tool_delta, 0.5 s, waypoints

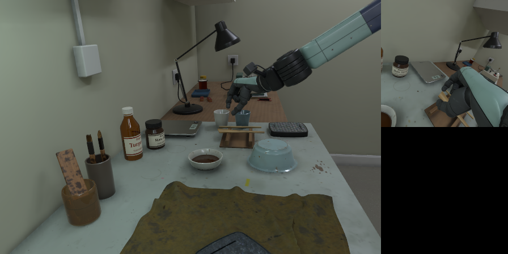R 119 235 837, -42 88 22, -33 -37 87, 11, tips 15 28 124, 15 65 125, 7 44 74, -10 40 66, -21 39 59. Camera 384, -2 33 94, 100 6 0

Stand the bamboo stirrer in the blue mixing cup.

R381527501505510546501t500500500i500501500m500500500r500500500l500500500
